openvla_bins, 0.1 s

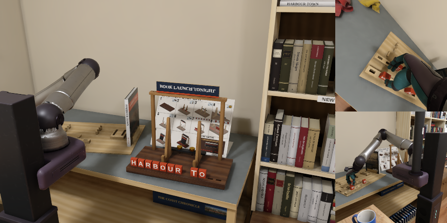R -647 122 1724, 1 93 36, 14 -35 92, 32, tips 15 23 124, 24 70 125, 7 70 125, -10 40 66, -21 39 60. Base. Camera 802, -1 -93 -36

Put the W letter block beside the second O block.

128 133 130 128 128 128 70 128 132 128 128 124 128 128 124 128 128 128 128 128 128 128 128 128 128
